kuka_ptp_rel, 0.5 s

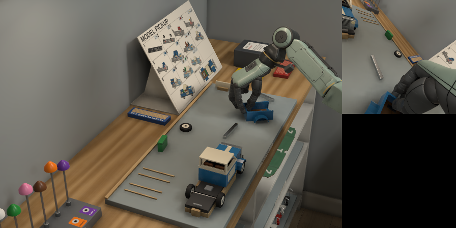R joints 20 6 108 31 -93 -53, 545 -48 53, 0 0 -100, 76 65 0, 0, tips 19 47 148, 30 64 150, 6 65 149, -13 49 74. Torso joints 683. Camera -189 1365 937, 51 -70 -50, -81 -59 -2

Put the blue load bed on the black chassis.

PTP_REL {A1 -0.41, A2 -0.20, A3 3.73, A4 -1.31, A5 -1.25, A6 4.89}
SET_ring({ring_x 0.0, ring_y 1.8, ring_z -5.1})
